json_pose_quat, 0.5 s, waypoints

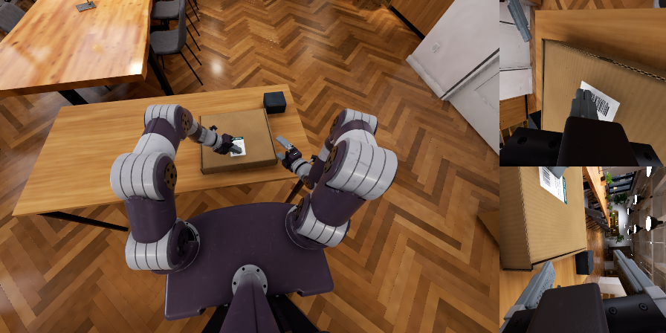R 426 -210 156, 89 36 -27, 24 11 96, 94. L 476 -22 96, 0 -70 -71, 0 71 -70, 0. Base. Camera 5 -10 839, 45 -6 -89, -14 -99 0
{"right": {"position": [0.426, -0.210, 0.156], "rotation": [0.341, 0.443, 0.661, 0.501], "gripper": 0.094}, "left": {"position": [0.476, -0.022, 0.096], "rotation": [0.000, 0.001, -0.925, 0.381], "gripper": 0.000}, "base": [0.000, 0.000, 0.000]}

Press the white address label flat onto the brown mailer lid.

{"right": {"position": [0.427, -0.210, 0.155], "rotation": [0.346, 0.445, 0.655, 0.503]}, "left": {"position": [0.474, -0.022, 0.079], "rotation": [-0.004, 0.000, -0.924, 0.382], "gripper": 0.005}}
